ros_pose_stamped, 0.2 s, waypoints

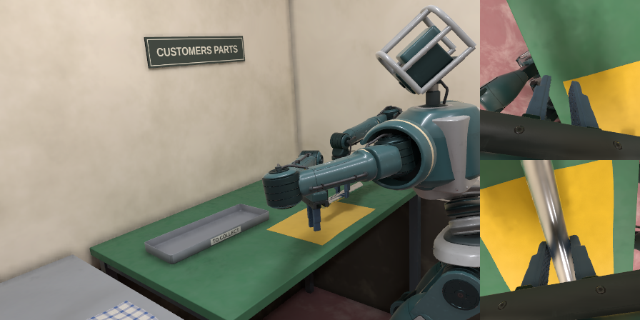R 390 -106 74, 1 0 -100, -100 1 -1, 27. L 307 220 81, 0 1 -100, 84 -54 -1, 25. Base. Camera -351 1195 571, 68 -70 -22, -73 -68 -10
right_pose: {position: {x: 0.3903, y: -0.1058, z: 0.0740}, orientation: {x: -0.703, y: 0.711, z: -0.003, w: 0.002}}
right_gripper: {position: 0.0270}
left_pose: {position: {x: 0.3071, y: 0.2202, z: 0.0810}, orientation: {x: -0.876, y: -0.482, z: 0.000, w: 0.005}}
left_gripper: {position: 0.0254}
base: {forward: 0.0000, left: 0.0000, turn_left: 0.000}

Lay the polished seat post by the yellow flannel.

right_pose: {position: {x: 0.3870, y: -0.0633, z: 0.0610}, orientation: {x: -0.702, y: 0.712, z: -0.002, w: 0.005}}
right_gripper: {position: 0.0000}
left_pose: {position: {x: 0.3033, y: 0.2026, z: 0.0720}, orientation: {x: -0.900, y: -0.435, z: -0.001, w: 0.005}}
